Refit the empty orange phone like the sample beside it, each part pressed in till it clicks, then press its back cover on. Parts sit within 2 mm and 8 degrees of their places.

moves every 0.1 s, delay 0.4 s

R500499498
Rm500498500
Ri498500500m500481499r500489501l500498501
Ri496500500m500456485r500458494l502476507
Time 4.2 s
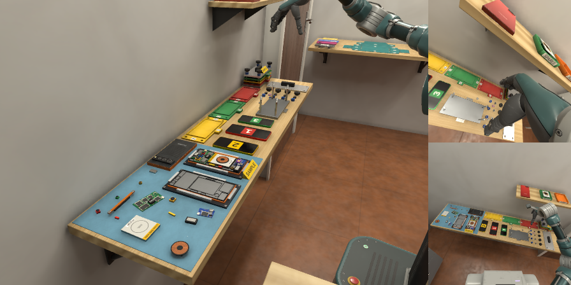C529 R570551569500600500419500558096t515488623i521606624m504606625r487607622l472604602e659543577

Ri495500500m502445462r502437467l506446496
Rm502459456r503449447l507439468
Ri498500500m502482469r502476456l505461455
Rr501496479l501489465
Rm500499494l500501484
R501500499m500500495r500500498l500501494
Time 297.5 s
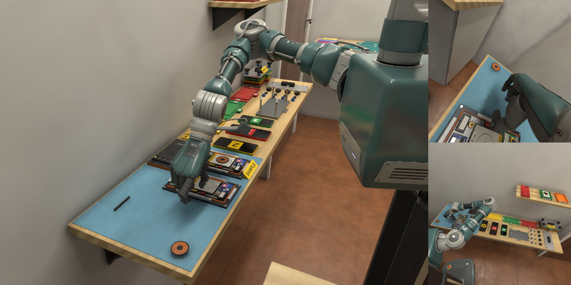C529 R486622397500600501452501412029t516517607i516578608m506544574r490540566l478539560e527545492

R495502471
R499500487
hold
hold
hold
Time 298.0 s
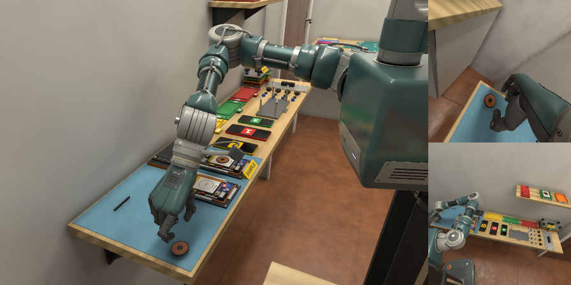C529 R479622368500600501452501412027t516518607i516576607m506544574r490540566l479539560e507546467

hold
hold
R500501499
hold
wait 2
R502511500
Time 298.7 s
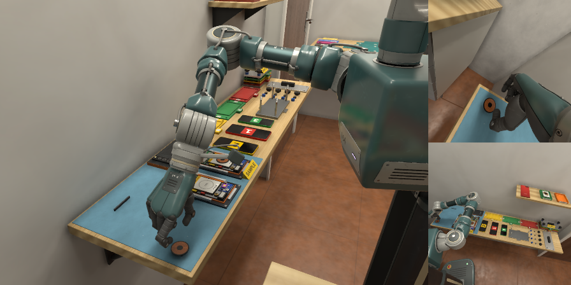C529 R479621367500600501452501412027t516518607i516576607m506544574r490540566l479539560e506546464

R502523501499500500500
R502528501
R501523501
R501516500
R501509499
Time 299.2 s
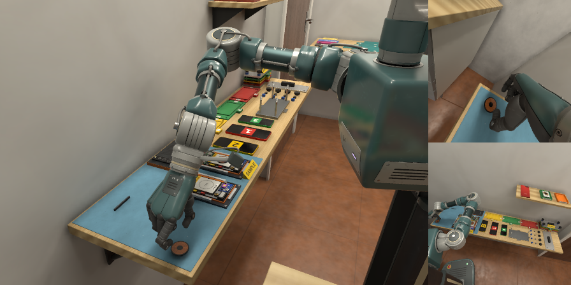C529 R479625367500600501452501412027t516518607i516576607m506544574r490540566l479539560e505547464

hold
hold
hold
hold
hold
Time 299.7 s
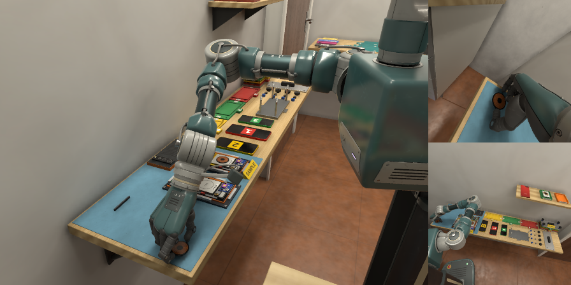C529 R479634367500600500452500412027t516518607i516576607m506544574r490540566l479539560e505555464

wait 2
Rt500505500i500495501
hold
Ri500495500
Rt500502500i501494500
Rt500498500i501498499
Rt500501499i501497498m500500498r500500499l500500499
Ri500497498m500500497r500500497l501500497
R501499499t500505498i500496499m500500497
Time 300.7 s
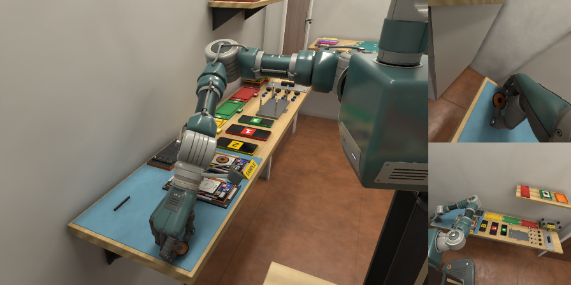C529 R479634367500600500452500412021t516522607i517572608m506544574r490540566l479539560e505555464

Rt500504499m500500497r500500497l501500497
R501498499m500500497r500500497l500500498
R501496499m500500497l500500498
R501495499i501494498m500500497r500501498l500501498
R502494506t500505498m500500497r500501498l500501498
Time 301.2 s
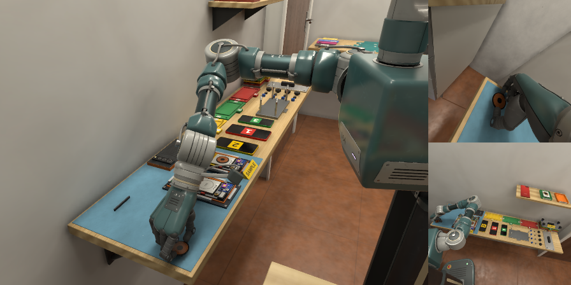C529 R479633367500600500452500412021t517522606i517571608m506544571r490540563l479539557e505555464

R505494519e509492518
R509493536t500506498i501493498m500500497r500501497l500501498e517487531
R514491552
R516491562
R517493565501500500500m500501498r499501498l500501498e544488551
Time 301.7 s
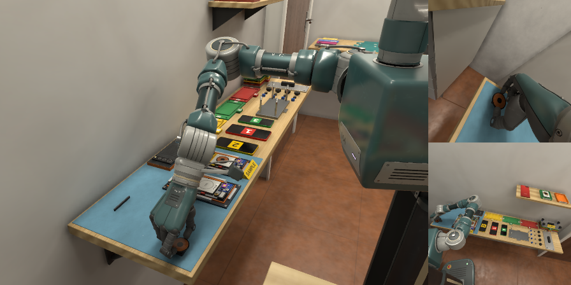C529 R479632368500600500452500412021t517522607i517571608m506544567r490541560l479540554e506554465

R516496564e548489547
R516500563e551494542
R515504557e550498537
R512505544e541508526
R507504527e529511518
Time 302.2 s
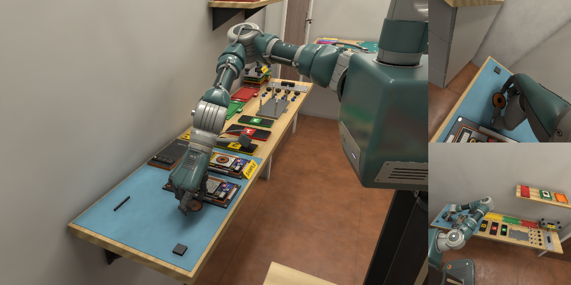C529 R487627398499600500451499413021t517522607i517571608m506544563r490542557l478542551e522548488

R504502511e514509508
hold
hold
hold
R500502498
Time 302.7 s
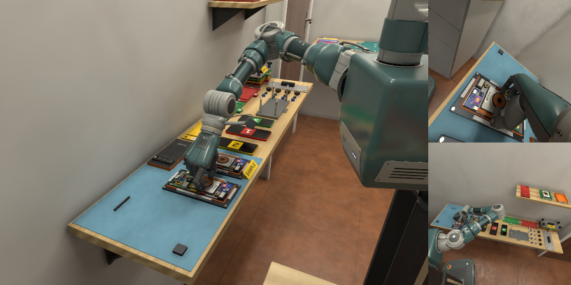C529 R493629421500600499451499413021t517522607i517571608m506545563r490542556l478542551e545549505

R499505497
R499505497
R500504498
hold
Rt500503499i501496499m500500501r500500501l501499501
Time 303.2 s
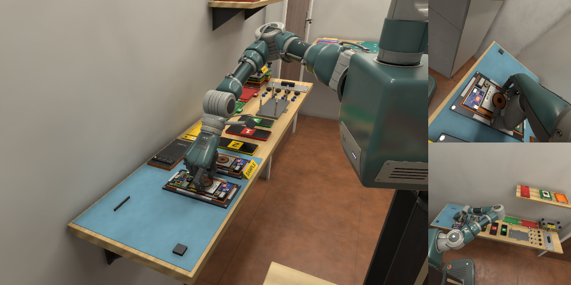C529 R492629421500600500452500413021t517522607i517571608m506545563r490542556l478542551e545549505

Rm500500503r500500502l501499502
hold
Ri500497499r500500501
Rt500501500i500499500m500500499r500500499l500500499
R501501498t500499500i500501500m500500498
R501500498t500498500
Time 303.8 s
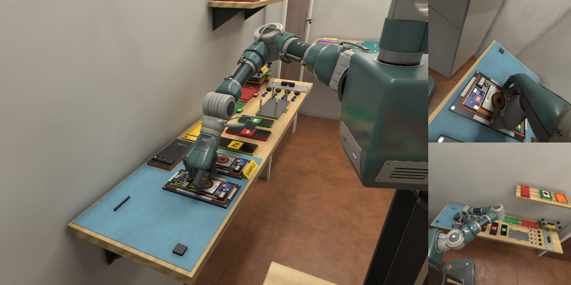C529 R492630421500600500452500413021t517521607i517570608m506545564r490542557l478541552e544550505

R501499499t500497500i500503500
R501496499t499497500i499503500
R501494499i499504500m500500501r500500501l500500501
R501495499t499500500m500499505r500498503l500500503
Rm500498507r500499506l500499503
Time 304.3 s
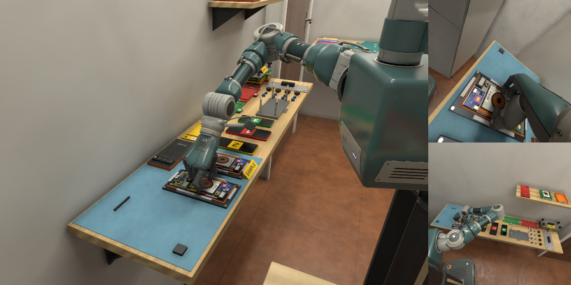C529 R492630421500600500452500413023t517520607i517571608m506545564r490542557l478541552e544550505

R501499499m500499507r500499505l501497504
Rt500501499m500500505r500500504l501498503
Rt500503499i500497500m500501504r500500504l501499505
R501500499t501509499i501492500r500500503
R501500500t501511500i501488500
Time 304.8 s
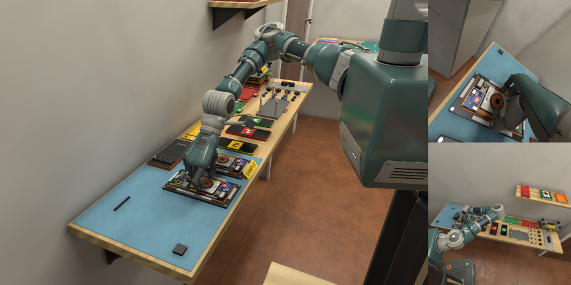C529 R492629421500600500452500413026t516518607i516575608m506544568r490540560l478541554e545549505

R500501500t501509500i501489500
R500501500i501495500
R501501500t500503500i500499500
R501501501t500500498i501494497m500500499r500500499l500501499
Rt500496500i500498500m500499500r500499500
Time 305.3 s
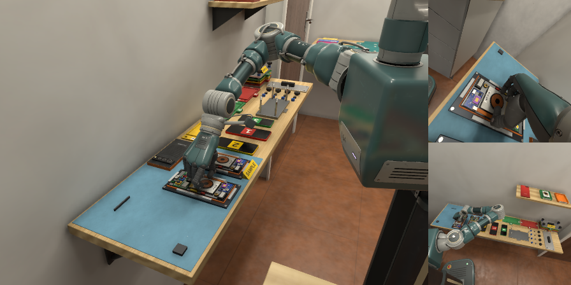C529 R492629421500600500452500413015t517525606i517568608m506544574r490540566l479539560e545549505

Rt500502500r500499500
R501502498t501507498i501495498m500500499r500500499
R501504498t500501500i500501500m500501500r500501500l500500501
R501504499t500501500i500499500
R501504499t500499502i499504502m500500501r500500501
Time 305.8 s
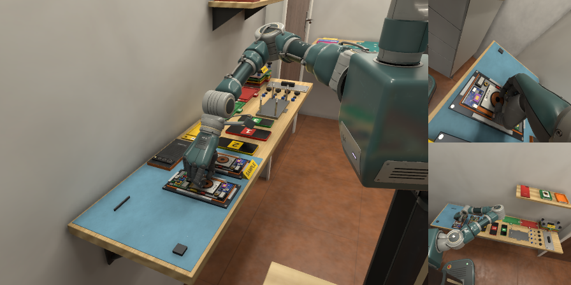C529 R492629422500600500452500413007t517530605i518560606m506544573r490540566l479539559e545550505

R501510500t500500501
R501516501t500499502i499505503
R501516501501500499500i499505504
Ri499506505
hold
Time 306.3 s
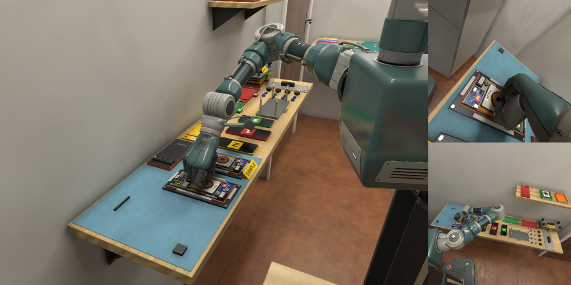C529 R492630421499600500452500413002t518533605i519558606m506544574r490540566l478539560e545550505

Rt500497504i498507506
R501513500t499493505i497511506
R501504499t499488506i496517506
R499493500t499486506i496519506
R493488507501500500500t499486505i496518505e505492502
R485486515502500502500t500494500i498508502
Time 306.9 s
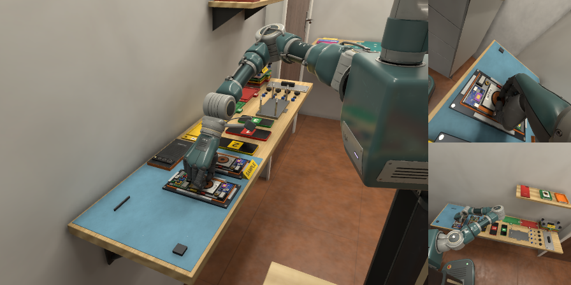C529 R492631422499600499451499413002t518534604i519559605m506543574r490540566l478539560e545551505

R475483525502500504500t500502497i501495498
R468482532503499505500t501505497i502491497
R463483536503499506500t500505498i501492497
R462487536503500506500
R462492536503500505500i500498499
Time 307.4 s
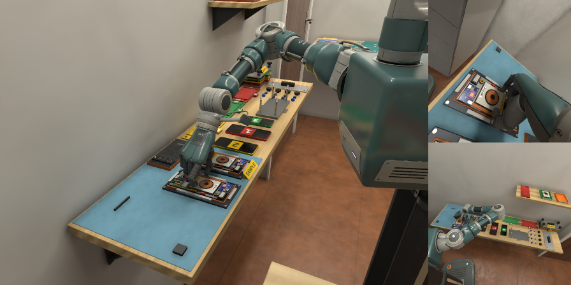C529 R488627425499600501452501412026t517520610i515579611m506543574r490540566l478539560e546548505

R464496535503500505500e494502497
R471498529502500505500e494501497
R479499521502500504500
R490499510
R497500502
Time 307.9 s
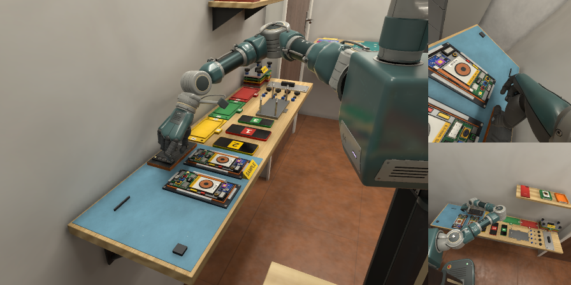C529 R469620444490599506452500412016t517526607i517569608m506543574r490540566l478539560e548549506

hold
hold
hold
R498511501
R495523503500501500500
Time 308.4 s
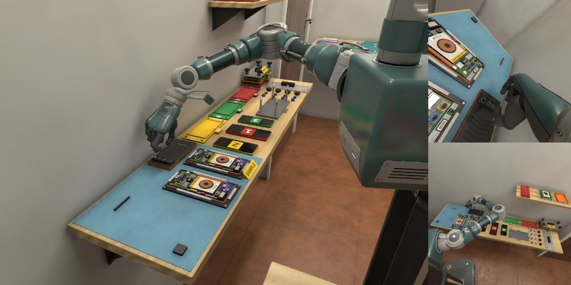C529 R460620454485599509452500412015t517526607i517569608m506543574r490540566l478539560e546549506

R496529503
R498524501
R500516500500500501500
R501508499
R501503499
hold
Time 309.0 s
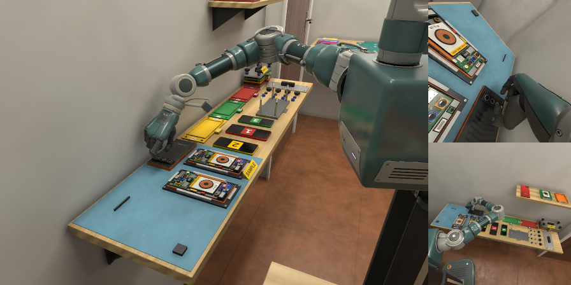C529 R458628455485599509451500413015t517526607i517569608m506543574r490540566l478539560e544552505

hold
hold
R501501498
R501502498i500500501
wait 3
R502499499t501503500i500498501
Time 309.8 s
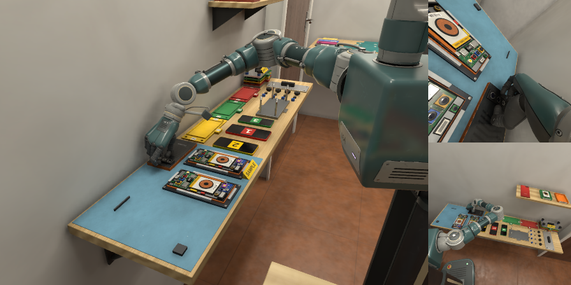C529 R458633455485598508451500413015t517526607i517568607m506543574r490540566l478539560e543554504

R502497499t501505500i501496501
Ri501495500
Rt500499500i501495500
Rt500499499i500498499
Rt500504497i500495497m500500498r500500498l501500498
Rt501510496i501492496m500500497r500500497
R501498499t501509497i501494497m500500497l501500497
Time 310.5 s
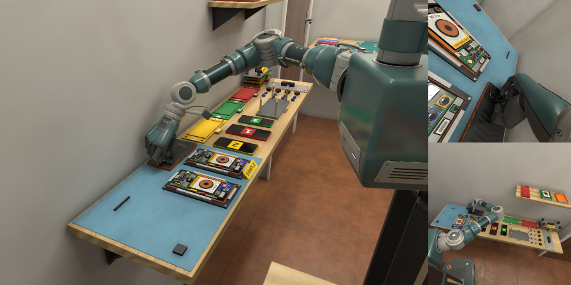C529 R458632455485598509451500413010t518529607i518564608m506543574r490540566l478539560e543554504

R501497499t501510496i502491496m500500497r500500497
R501495499i502489495m500500497r500500497l500500498
R501489499t500511496m500500497r500500497l500500498
R501482499500501500500t500511495i502488495m500500497r500500497l500500498e503490501
R503479496500506500500
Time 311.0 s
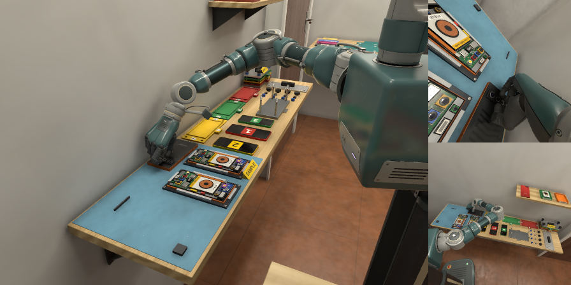C529 R458632455485598509451500413010t518529606i518564608m506543571r490540564l479540557e543554504

R506479492501513500500t500512494m500500497r500501497l500501498
R509484488501520500500
R511489485500524500500e506490502
R512495483500526499500m500501498r500501498l500501498e503504502
R512498484500528499500e501511502
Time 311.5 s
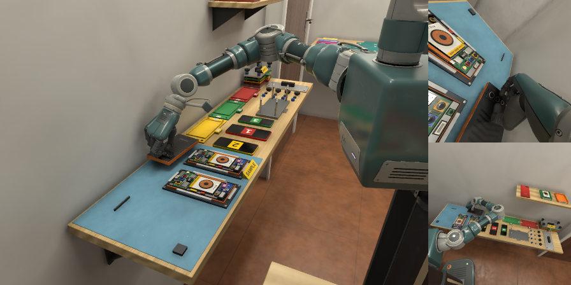C529 R458625454485598509447500415010t518529607i518563608m506544567r490540560l479540554e545550505

R511500484500529500500
R511500482500531501500m500501499r499502499
R511500481500532501500
R512501481500532501500
R513501482500531500500
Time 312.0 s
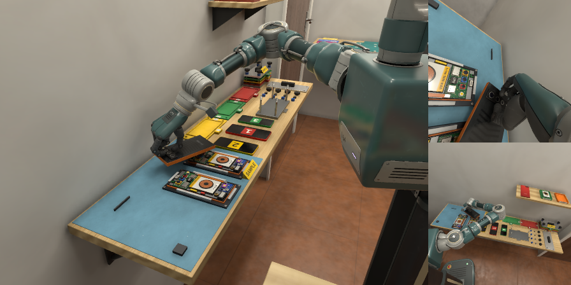C529 R464621447492599515416501446010t518529607i518563609m506545563r490541556l478541552e547548506

R513501481500531500500
R513501482500531500500e467502475
R513501481500531500500e467502473
R512501484500529500500e470499473
R510503487500523500500e477499478
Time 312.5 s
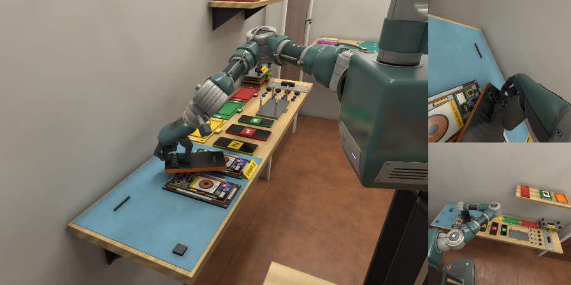C529 R470621438500599517400500499010t518529607i518563609m506545563r490543556l478541551e537551501

R507505491500515500500
R504511496501507499500
R501510499
hold
R501501499
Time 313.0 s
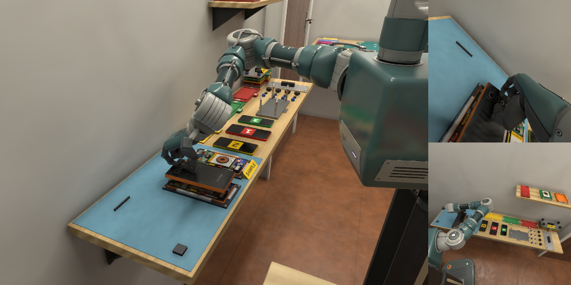C529 R476623430507599515411500545010t518529607i518563609m506545563r490543556l478541551e521551488

hold
hold
R501502499498500499500
R500504500496500499500
R500505500
R501504500
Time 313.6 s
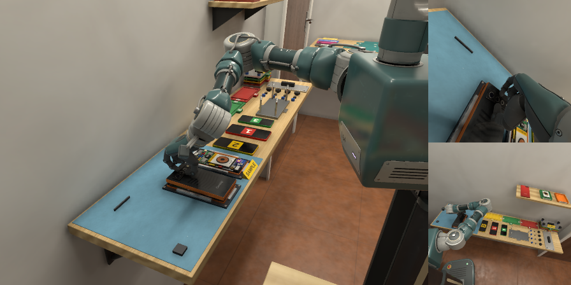C529 R476626430509598515412500548010t518529607i518563609m506545563r490543556l478541551e519554486

R501503499
R501502499
hold
hold
hold
